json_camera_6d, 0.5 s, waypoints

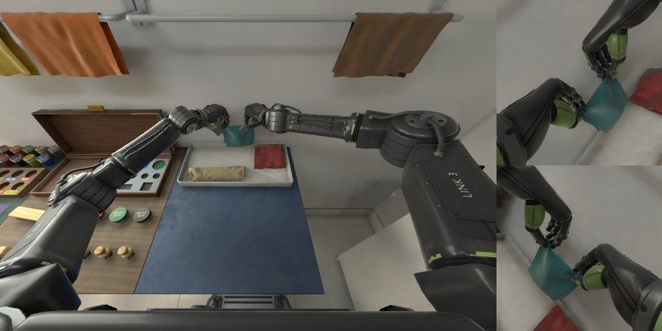R 4 -170 685, -17 26 95, -39 -90 18, 1, tips 17 38 126, 22 54 126, 4 55 126, -12 47 122, -28 49 110. L -99 -166 688, 17 27 95, -43 89 -18, 3, tips 16 -41 122, 21 -58 125, 4 -59 124, -12 -55 122, -27 -57 109. Base. Head 0 49. Camera 1390, 0 -66 -75
{"right": {"position": [0.004, -0.170, 0.685], "rotation": [-0.904, 0.342, -0.255, -0.391, -0.903, 0.176], "gripper": 0.001, "thumb": [0.017, 0.038, 0.126], "index": [0.022, 0.054, 0.126], "middle": [0.004, 0.055, 0.126], "ring": [-0.012, 0.047, 0.122], "little": [-0.028, 0.049, 0.110]}, "left": {"position": [-0.099, -0.166, 0.688], "rotation": [0.888, 0.373, -0.269, -0.427, 0.887, -0.178], "gripper": 0.003, "thumb": [0.016, -0.041, 0.122], "index": [0.021, -0.058, 0.125], "middle": [0.004, -0.059, 0.124], "ring": [-0.012, -0.055, 0.122], "little": [-0.027, -0.057, 0.109]}, "base": [0.000, 0.000, 0.000], "head": [0.002, 0.850]}

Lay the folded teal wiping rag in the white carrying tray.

{"right": {"position": [0.004, -0.171, 0.719], "rotation": [-0.907, 0.344, -0.244, -0.387, -0.909, 0.158], "gripper": 0.000, "thumb": [0.016, 0.057, 0.119], "index": [0.020, 0.043, 0.122], "middle": [0.004, 0.049, 0.124], "ring": [-0.012, 0.047, 0.122], "little": [-0.028, 0.049, 0.110]}, "left": {"position": [-0.100, -0.168, 0.721], "rotation": [0.888, 0.380, -0.259, -0.426, 0.891, -0.155], "gripper": 0.000, "thumb": [0.017, -0.048, 0.120], "index": [0.020, -0.052, 0.123], "middle": [0.004, -0.057, 0.123], "ring": [-0.012, -0.055, 0.122], "little": [-0.027, -0.058, 0.109]}, "base": [0.000, 0.000, 0.000], "head": [0.002, 0.850]}
